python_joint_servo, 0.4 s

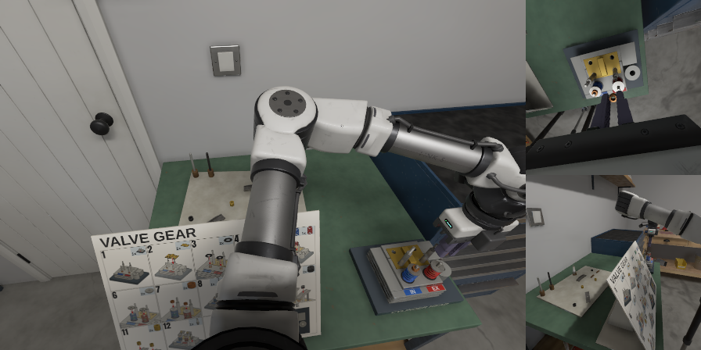R joints 9 106 93 107 -104 -82 -114, 463 -428 177, 1 0 -100, 0 -100 0, 13. Torso joints 683. Base. Camera 250 -11 657, 71 -10 -70, -13 -99 0
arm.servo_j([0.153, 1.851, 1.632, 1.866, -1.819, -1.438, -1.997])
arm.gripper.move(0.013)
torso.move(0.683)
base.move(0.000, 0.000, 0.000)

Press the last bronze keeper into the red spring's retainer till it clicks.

arm.servo_j([0.190, 1.811, 1.672, 1.854, -1.770, -1.409, -2.020])
arm.gripper.move(0.000)
